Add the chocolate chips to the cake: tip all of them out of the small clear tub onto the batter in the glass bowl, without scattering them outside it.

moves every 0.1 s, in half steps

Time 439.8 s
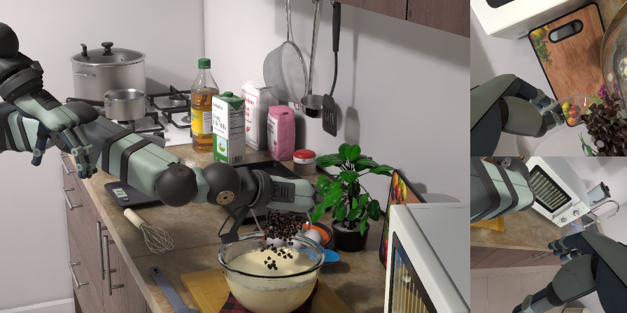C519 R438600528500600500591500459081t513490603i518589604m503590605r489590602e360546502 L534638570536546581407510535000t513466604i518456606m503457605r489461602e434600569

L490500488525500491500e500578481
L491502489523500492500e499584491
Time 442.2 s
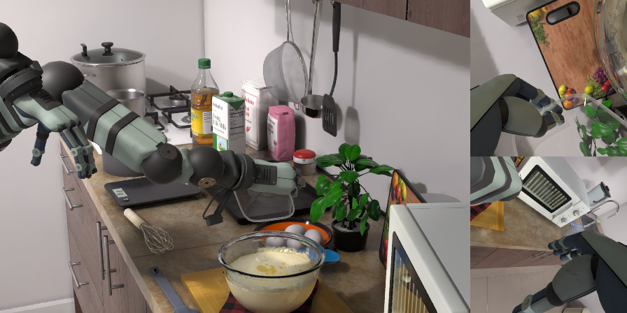C519 R438600528500600500591500459081t513490603i518589604m503590605r489590602e360546502 L526634584533553578406512532000t513466604i518456606m503457605r489461602e428578573

L468494590464494511500
L467496591464496511500
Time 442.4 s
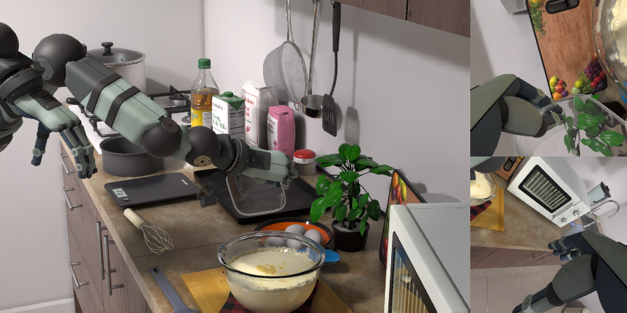C519 R438600528500600500591500459081t513490603i518589604m503590605r489590602e360546502 L523634593529564571405512529000t513466604i518456606m503457605r489461602e427569583

L466498594464494511500
L465502597466494510500
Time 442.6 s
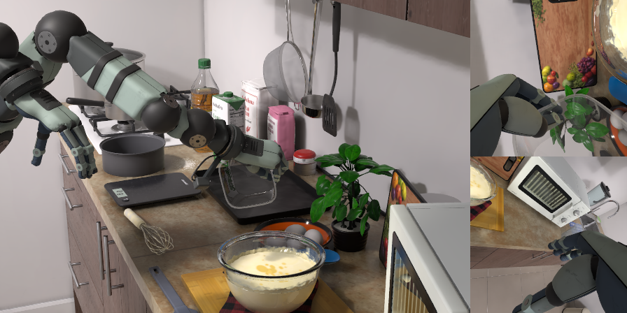C519 R438600528500600500591500459081t513490603i518589604m503590605r489590602e360546502 L519634602525574562404512525000t513466604i518456606m503457605r489461602e426561594

L465504600465494509500
L464506598465492509500
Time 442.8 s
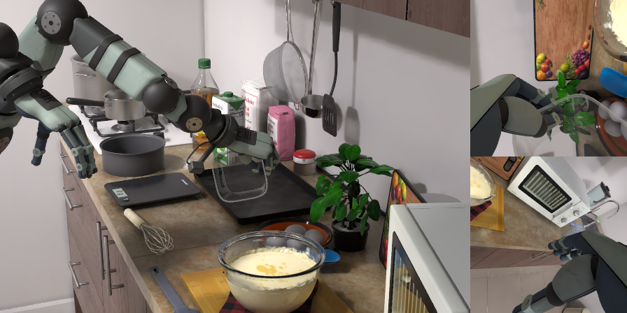C519 R439600528500600500591500459081t513490603i518589604m503590605r489590602e360546502 L515635613522582552403512522000t513466604i518456606m503457605r489461602e424557607

L464508595465492509500
L464512595465492509500t500473485i498522489r502506497
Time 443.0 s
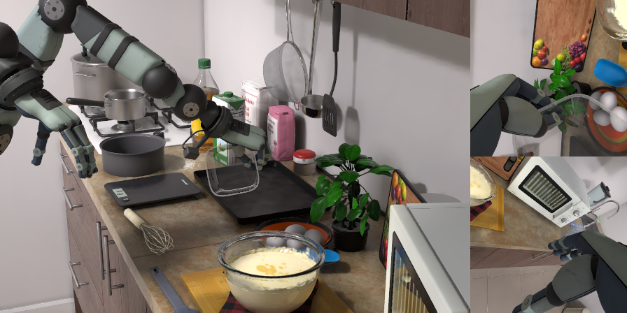C519 R439600528500600500591500459081t513490603i518589604m503590605r489590602e360546502 L512636623518589542402511517000t513466604i518456606m503457605r489461602e422554619

L464514595467492508500
L464516591466490506500
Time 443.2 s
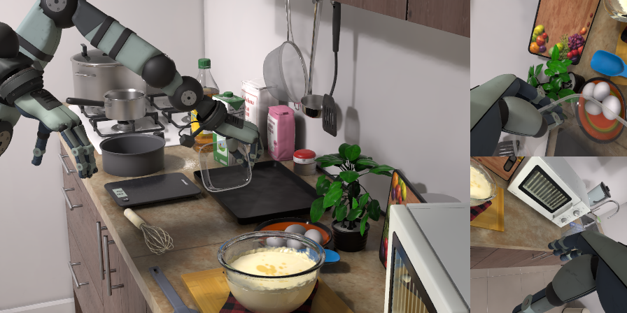C519 R439600528500600500591500459081t513490603i518589604m503590605r489590602e360546502 L509638630515593533402511514000t513466604i518455606m503456605r490461602e419554632

L464518588466490506500i498522488r501505497e469516592
L467520584466490506500e473514565
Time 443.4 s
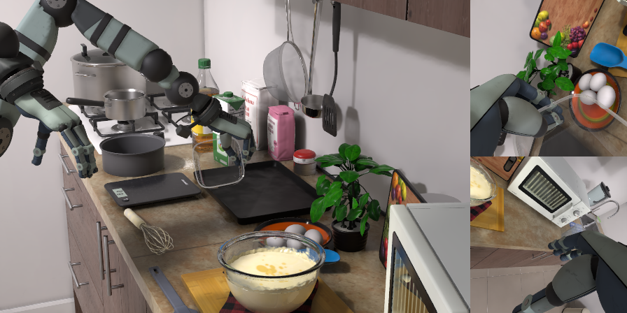C519 R439600528500600500591500459081t513490603i518589604m503590605r489590602e360546502 L505640639512597521401510509000t513466604i517455606m503456605r490461602e415556643

L467520581464490504500e480514546
L468522579464490504500e487518542
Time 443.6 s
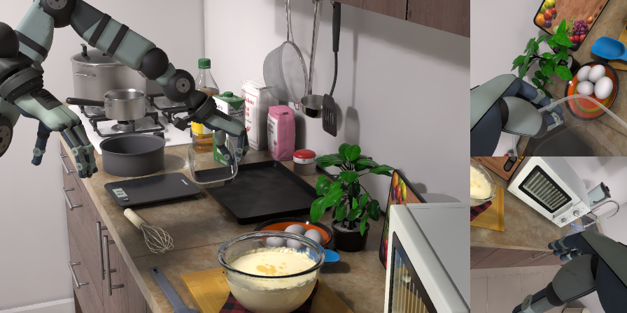C519 R439600528500600500591500459081t513490603i518589604m503590605r489590602e360546502 L501643650509599505400509502000t513466604i518456606m503457605r490460602e412557648

L468524576466490503500e495522539
L470526570465490501500e503526537
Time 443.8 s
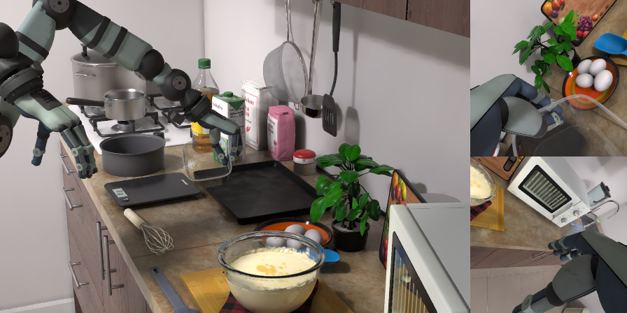C519 R439600528500600500591500459081t513490603i518589604m503590605r489590602e360546502 L498646658508599492400508498000t513466604i518456606m503457605r490460602e411559652

L472528566465490501500e506534539
L474530562465490501500e509542542
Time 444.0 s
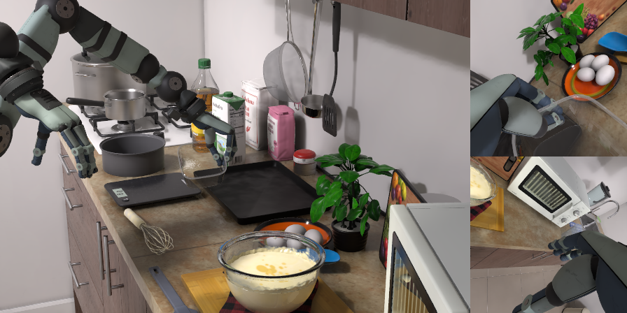C519 R439600528500600500591500459081t513490603i518589604m503590605r489590602e360546502 L496648663508598482400507494000t513466604i518456606m503457605r490460602e412563657

L477530556464490500500e509550547
L479530548466492499500e507556548
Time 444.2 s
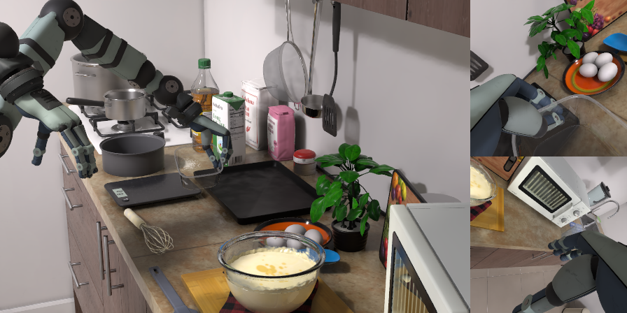C519 R439600528500600500591500459081t513490603i518589604m503590605r489590602e360546502 L493651670508595470401505489000t513466604i518456606m503457605r490460602e412568661

L480530539466492499500e506562549
L481530536464492500500e505568547
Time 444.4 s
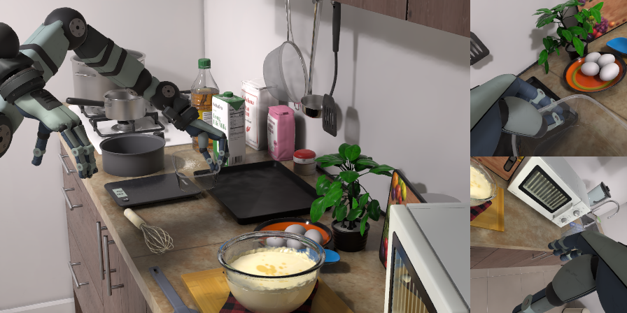C519 R439600528500600500591500459081t513490603i518589604m503590605r489590602e360547502 L491656675510589455401503485000t513466604i518456606m503457605r490460602e413574667

L481534536466492499500e505576547
L480548542469492496500e502588547
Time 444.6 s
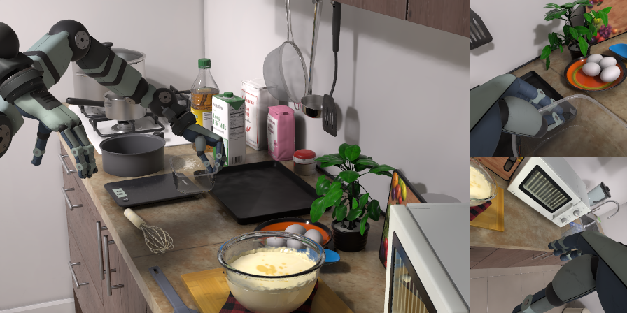C519 R439600528500600500591500459081t513490603i518589604m503590605r489590602e360547502 L489659679512582444402501481000t513466604i518456606m503457605r490460602e413581671

L479560545475490498500e501596542
L481568536486492500500e503586529
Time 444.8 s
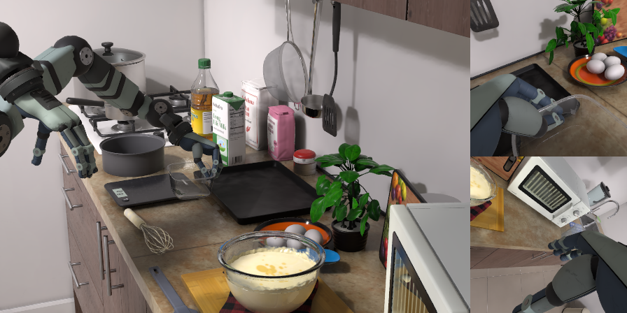C519 R439600528500600500591500459081t513490603i518589604m503590605r489590602e360546502 L487665684515576436403500478000t513466604i518456606m503457605r490460602e413591676

L486566526494494499500e510576515
L490552514
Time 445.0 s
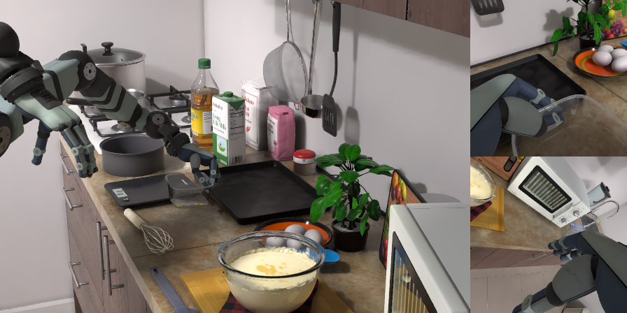C519 R439600528500600500591500459081t513490603i518589604m503590605r489590602e360546502 L486671687516574435403500476000t513466604i518456606m503457605r490460602e414599678

L493540507502498499500
L496526501
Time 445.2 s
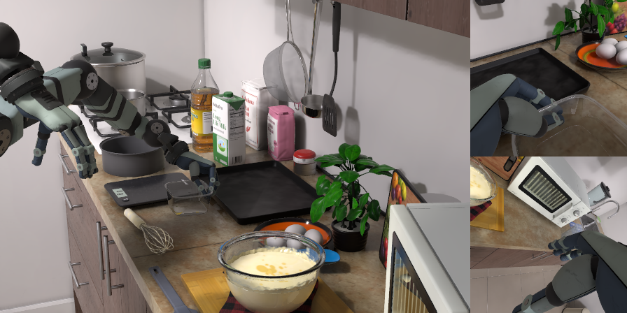C519 R439600528500600500591500459081t513490603i518589604m503590605r489590602e360547502 L486678688517574435403500475000t513466604i518456606m503457605r490460602e414604679

L496518501t499480491i498516493m500501500r501503498e506524501
L497508499t500494498i499505498m500501500r500501500
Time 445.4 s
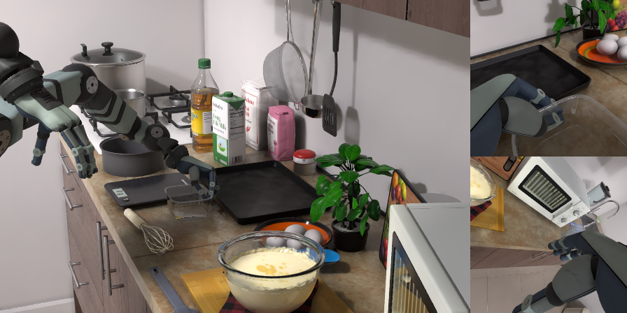C519 R438600528500600500591500459081t513490603i518589604m503590605r489590602e360546502 L485680688517574435403500475000t513466604i518456606m503456605r490460602e414606679

L499504498t500501500i499500500m500499500r500500499
Li499499500r500500499
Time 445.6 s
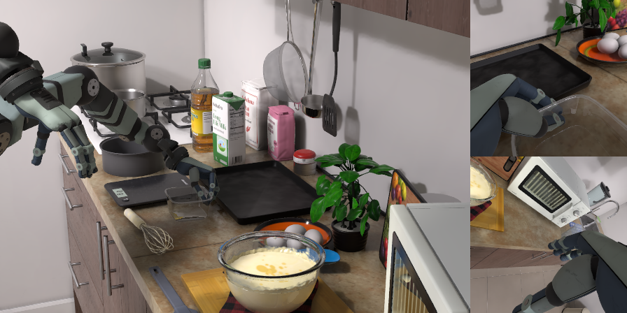C519 R439600528500600500591500459081t513490603i518589604m503590605r489590602e360546502 L485681688517574435403500475000t513468604i518455606m503456605r490459602e415606678

Lm500498500r500499500
L496498498t499500500i500499500r500499500
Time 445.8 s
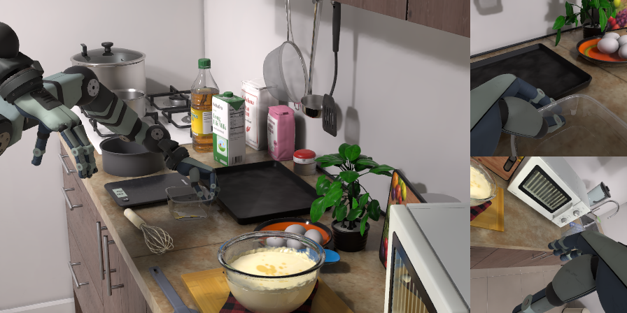C519 R439600528500600500591500459081t513490603i518589604m503590605r489590602e360546502 L486681688517574435403500475001t513468604i517454606m503455605r490459602e415606679

Lt499503500i500497499m500496500r500496500
Lt499501500m500499500r500498500
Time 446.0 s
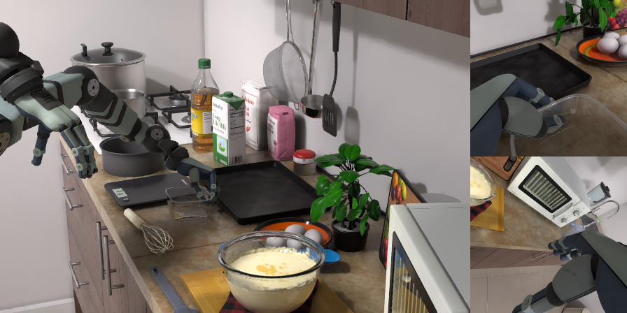C519 R439600528500600500591500459081t513490603i518589604m503590605r489590602e360546502 L485681688517574435403500475003t513469605i517453606m503454605r490457602e415606679

Lt500504499i500495499m500496500r500495500
Lt500506500i500493500m500493500r500493500
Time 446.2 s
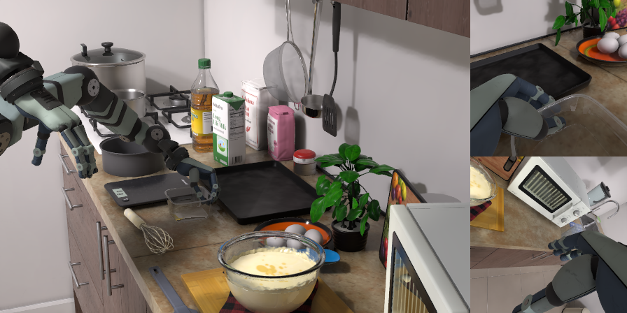C519 R439600528500600500591500459081t513490603i518589604m503590605r489590602e360546502 L485681688517574435403500475005t513470604i517452605m503453605r490456602e415606678

Lr500493500
Lr500492500
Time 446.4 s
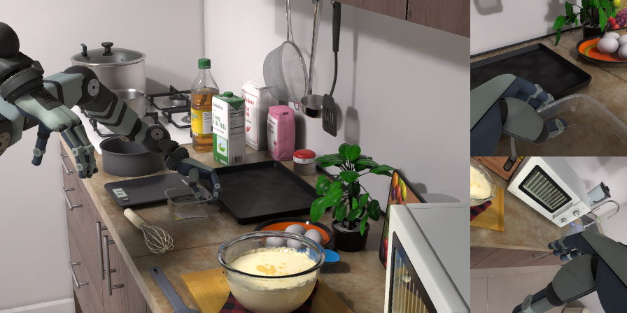C519 R439600528500600500591500459081t513490603i518589604m503590605r489590602e360546502 L485681688517574435403500475015t513475604i517447605m503447605r490450602e415606678

hold
L497494499t500501500i500499500m500498500r500496500
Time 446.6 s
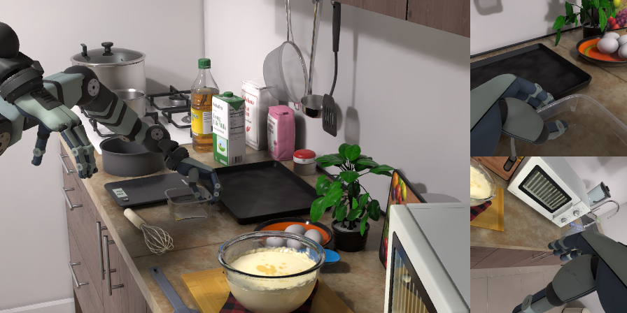C519 R439600528500600500591500459081t513490603i518589604m503590605r489590602e360546502 L485681688517574436403500475018t513476604i517445605m503446605r490446602e415606678

L494478499t500505500i500496500m500495500r500495500
L493458497t500502500i500499500m500498500r500498500e515472486
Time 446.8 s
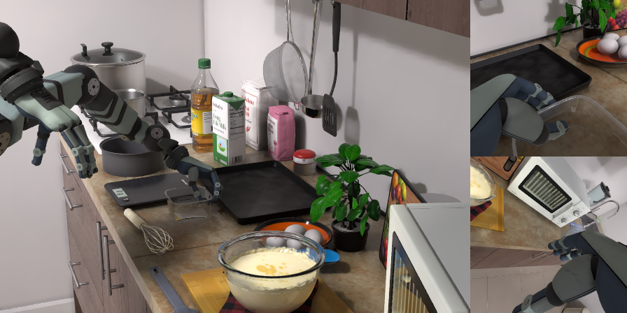C519 R439600528500600500591500459081t513490603i518589604m503590605r489590602e360546502 L485679688517575436403500475020t513477604i517444605m503444605r490444602e415605678

L489436490t500504500i500496500m500496500r500496500e520454480
L481422486t500506500i500494500m500494500r500494500
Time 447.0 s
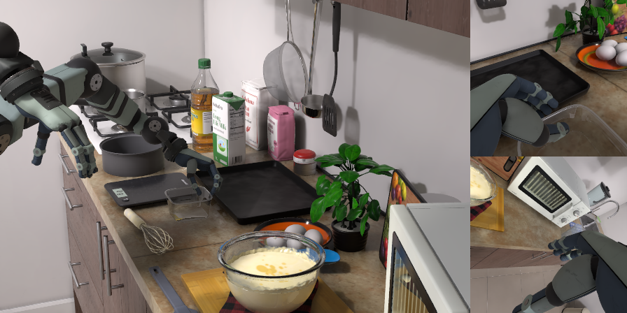C519 R439600528500600500591500459081t513490603i518589604m503590605r489590602e360546502 L485675688517575436403500474023t513478604i518443605m503443605r490442602e417600676

L474414481t500509500i500491500m500491500r500491500
L463416476t500511500i500489500m500490500r500490500
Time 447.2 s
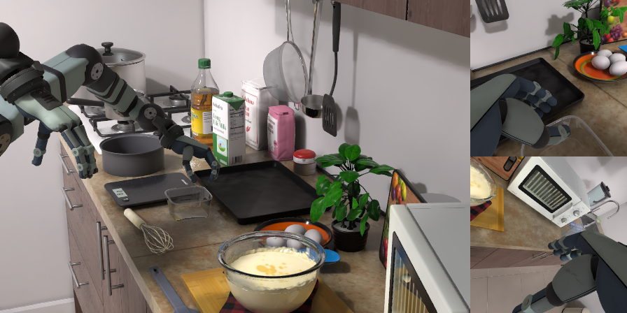C519 R439600528500600500591500459081t513490603i518589604m503590605r489590602e360547502 L482664686517575436403500474034t512483604i518438605m503437605r490437602e419591672

L453422471t500512500i500489500m500489500r500489500
L448432467t500512500i500489500m500489500r500489500e492430467
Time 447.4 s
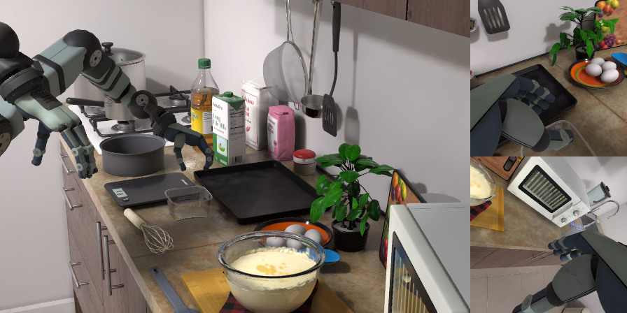C519 R439600528500600500591500459081t513490603i518589604m503590605r489590602e360547502 L479657684517575436403500474044t512489604i518432605m503432605r490432602e419583668

L451448470t500511500i500489500m500489500r500489500e482442476
L459462474t500511500i500489500m500489500r500491500e482456480
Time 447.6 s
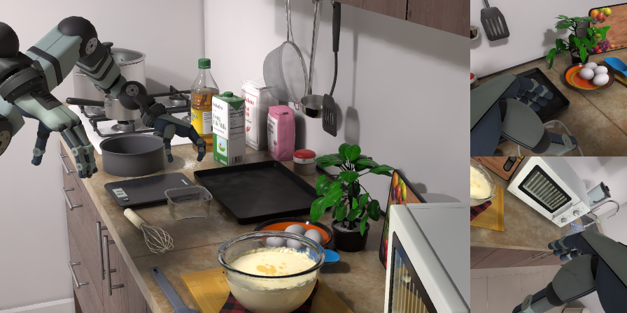C519 R439600528500600500591500459081t513490603i518589604m503590605r489590602e360546502 L473650680518575436403500474062t512498605i518423606m503423605r490423602e417576665

L476478485t500511499i500492500m500489500r500489500
Lt500509498i500494499m500491500r500490500
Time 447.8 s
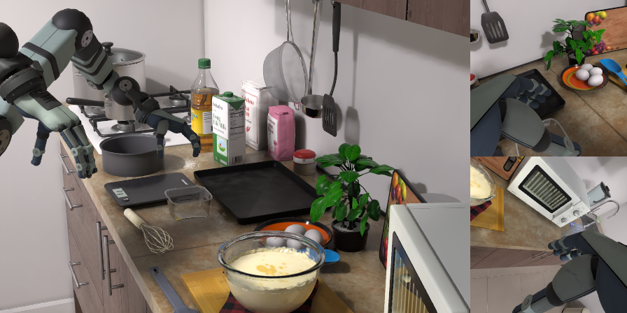C519 R438600528500600500591500459081t513490603i518589604m503590605r489590602e360546502 L470647678518575436403501474077t512505604i518416606m503416605r489416602e416572663

Lt500506499i500495499
hold
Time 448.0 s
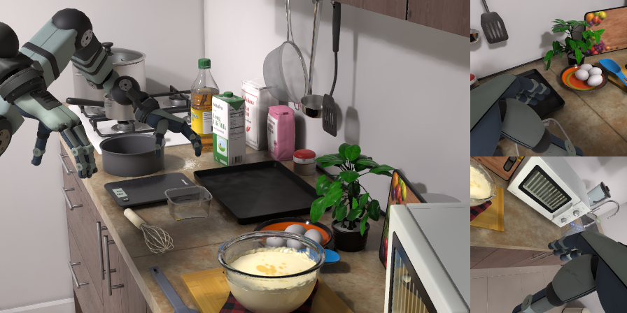C519 R439600528500600500591500459081t513490603i518589604m503590605r489590602e360546502 L470647678517575436403500474081t512509603i518413605m503411605r489410602e416572663

hold
hold
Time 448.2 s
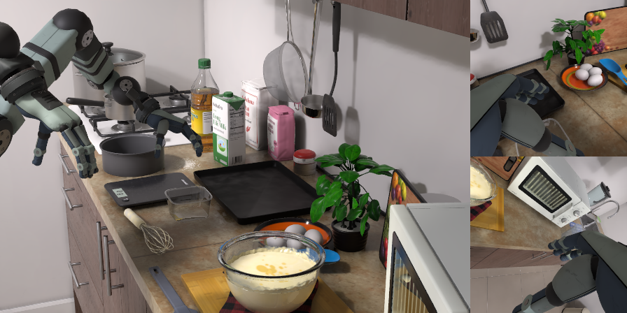C519 R439600528500600500591500459081t513490603i518589604m503590605r489590602e360546502 L470647678517574435403500475081t512511603i518411604m503411605r489410602e416573663

hold
hold
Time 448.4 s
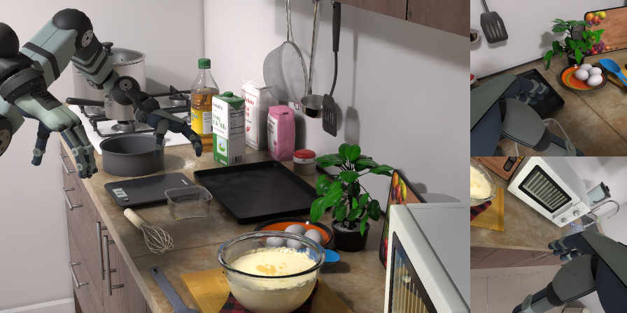C519 R439600528500600500591500459081t513490603i518589604m503590605r489590602e360546502 L470647678517574436403500475081t512511603i518411604m503411605r489410602e416572663

hold
hold
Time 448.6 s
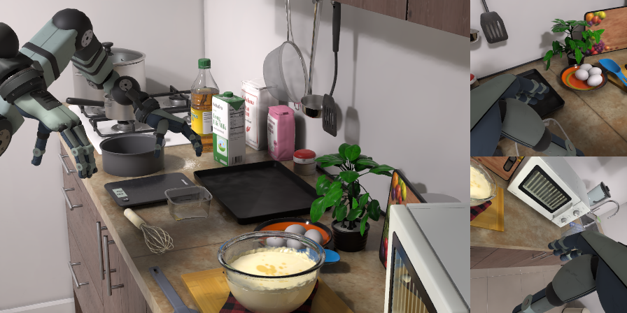C519 R439600528500600500591500459081t513490603i518589604m503590605r489590602e360546502 L470647678517575436403500475081t512511603i518411604m503411605r489410602e416573663

hold
hold
